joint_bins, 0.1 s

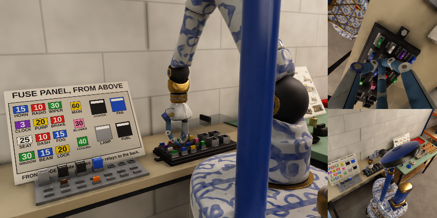R joints -25 24 -11 124 8 33 -2, 420 103 57, 0 0 -100, 98 20 0, 0, tips 0 -10 147, 7 2 146, -6 2 146. Torso joints 524. Base. Camera -384 394 376, 94 -27 -22, -29 -96 -3

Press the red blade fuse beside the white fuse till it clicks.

127 124 128 132 127 128 129 0 128 128 128 128 128 128 128 128 128 128 128 128 128
